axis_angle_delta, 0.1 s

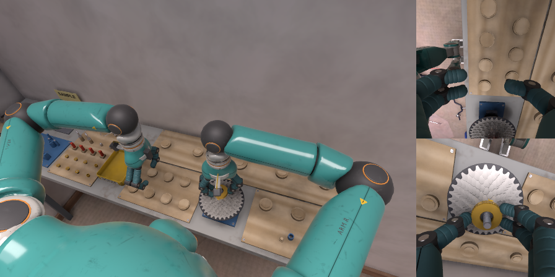R 339 -50 120, 0 3 -100, -32 95 3, 37, tips 0 -27 145, 12 27 146, -12 27 147. L 309 172 140, -1 2 -100, 100 -1 -1, 45, tips 0 32 130, 12 -30 131, -12 -31 131. Base. Camera 14 -206 749, 59 31 -74, 36 -93 -10

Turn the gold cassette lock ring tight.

right position: 0.0 0.0 0.1; rotation: 0.02 0.02 -1.00 28.5; gripper: 2.2; thumb: 0.0 1.0 -0.3; index: 0.0 -0.8 -0.2; middle: 0.0 -0.9 -0.2
left position: 0.0 0.0 0.0; gripper: 4.6; thumb: 0.0 0.1 0.0; index: 0.0 -0.1 0.0; middle: 0.0 0.0 0.0
base: 0.0 0.0 0.0
